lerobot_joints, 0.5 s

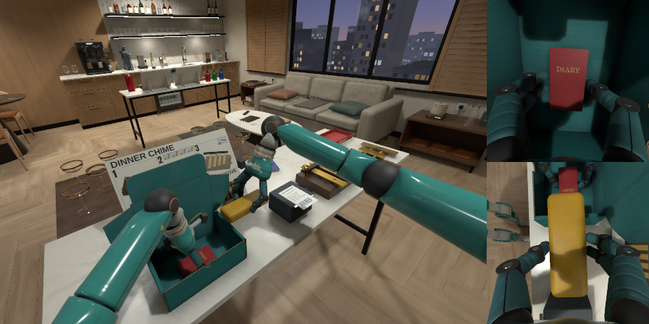R joints 84 43 -35 64 89 -96 28, 609 -137 934, -5 47 -88, 99 10 -1, 51, tips 0 -34 145, 12 33 146, -12 33 146. L joints 82 29 -45 68 -113 89 -128, 596 47 823, 4 -21 -98, -99 -10 -2, 55, tips 0 36 146, 12 -36 147, -12 -36 146. Torso joints 433. Base. Camera 163 134 1366, 75 -45 -49, -53 -85 -4
{"right_j1.pos": 84.0, "right_j2.pos": 43.3, "right_j3.pos": -34.6, "right_j4.pos": 64.3, "right_j5.pos": 88.9, "right_j6.pos": -95.6, "right_j7.pos": 28.1, "right_grip.pos": 40, "right_thumb_x.pos": 0.0, "right_thumb_y.pos": -34.5, "right_thumb_z.pos": 145.1, "right_index_x.pos": 11.5, "right_index_y.pos": 33.2, "right_index_z.pos": 146.3, "right_middle_x.pos": -11.5, "right_middle_y.pos": 33.2, "right_middle_z.pos": 146.3, "left_j1.pos": 81.7, "left_j2.pos": 29.3, "left_j3.pos": -45.0, "left_j4.pos": 68.0, "left_j5.pos": -112.9, "left_j6.pos": 89.2, "left_j7.pos": -127.9, "left_grip.pos": 43, "left_thumb_x.pos": 0.0, "left_thumb_y.pos": 35.9, "left_thumb_z.pos": 145.5, "left_index_x.pos": 11.5, "left_index_y.pos": -35.9, "left_index_z.pos": 146.9, "left_middle_x.pos": -11.5, "left_middle_y.pos": -35.9, "left_middle_z.pos": 146.0, "t1.pos": 432.9, "forward.pos": 0.0, "left.pos": 0.0, "turn_left.pos": 0.0}

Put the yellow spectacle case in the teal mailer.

{"right_j1.pos": 85.1, "right_j2.pos": 40.3, "right_j3.pos": -35.5, "right_j4.pos": 65.3, "right_j5.pos": 87.6, "right_j6.pos": -94.4, "right_j7.pos": 31.6, "right_grip.pos": 28, "right_thumb_x.pos": 0.0, "right_thumb_y.pos": -17.7, "right_thumb_z.pos": 141.0, "right_index_x.pos": 11.5, "right_index_y.pos": 19.6, "right_index_z.pos": 143.5, "right_middle_x.pos": -11.5, "right_middle_y.pos": 19.5, "right_middle_z.pos": 143.4, "left_j1.pos": 86.8, "left_j2.pos": 34.3, "left_j3.pos": -40.1, "left_j4.pos": 74.9, "left_j5.pos": -108.5, "left_j6.pos": 97.7, "left_j7.pos": -124.1, "left_grip.pos": 54, "left_thumb_x.pos": 0.0, "left_thumb_y.pos": 43.5, "left_thumb_z.pos": 145.5, "left_index_x.pos": 11.5, "left_index_y.pos": -41.5, "left_index_z.pos": 146.9, "left_middle_x.pos": -11.5, "left_middle_y.pos": -42.3, "left_middle_z.pos": 146.5, "t1.pos": 432.8, "forward.pos": 0.0, "left.pos": 0.0, "turn_left.pos": 0.0}
